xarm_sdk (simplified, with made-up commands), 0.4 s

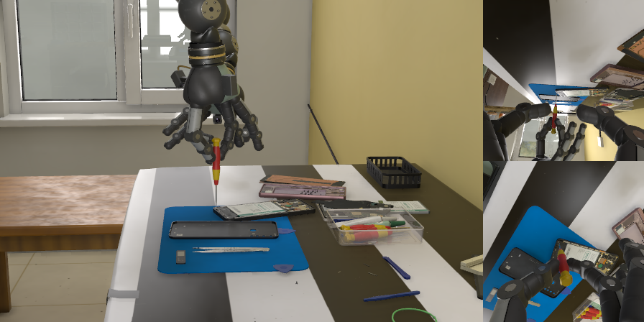R 331 86 805, 8 6 -99, 74 66 10, 5, tips 0 -13 144, 23 78 145, 0 11 146, -23 78 145. L 347 263 785, 0 -71 -70, 100 0 0, 29, tips 0 25 129, 23 -102 129, 0 -22 131, -23 -103 129. Base. Camera 307 -1061 1051, 6 97 -22, 100 -6 0
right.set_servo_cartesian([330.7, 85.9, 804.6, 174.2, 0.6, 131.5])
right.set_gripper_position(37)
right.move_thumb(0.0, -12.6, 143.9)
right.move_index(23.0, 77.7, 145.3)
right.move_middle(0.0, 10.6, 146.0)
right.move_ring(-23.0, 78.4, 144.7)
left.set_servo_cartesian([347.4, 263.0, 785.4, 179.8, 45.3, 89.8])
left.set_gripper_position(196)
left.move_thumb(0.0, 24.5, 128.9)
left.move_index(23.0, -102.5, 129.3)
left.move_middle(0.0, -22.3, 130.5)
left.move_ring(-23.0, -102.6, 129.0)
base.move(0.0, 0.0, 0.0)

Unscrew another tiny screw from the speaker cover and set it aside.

right.set_servo_cartesian([330.7, 85.3, 799.2, 174.2, 0.6, 131.6])
right.set_gripper_position(0)
right.move_thumb(0.0, 4.8, 135.5)
right.move_index(23.0, 77.7, 144.5)
right.move_middle(0.0, -20.1, 128.2)
right.move_ring(-23.0, 78.1, 144.8)
left.set_servo_cartesian([347.4, 263.1, 785.5, 179.8, 45.2, 89.8])
left.set_gripper_position(197)
left.move_thumb(0.0, 25.2, 128.9)
left.move_index(23.0, -102.1, 129.5)
left.move_middle(0.0, -22.2, 130.5)
left.move_ring(-23.0, -102.0, 129.6)
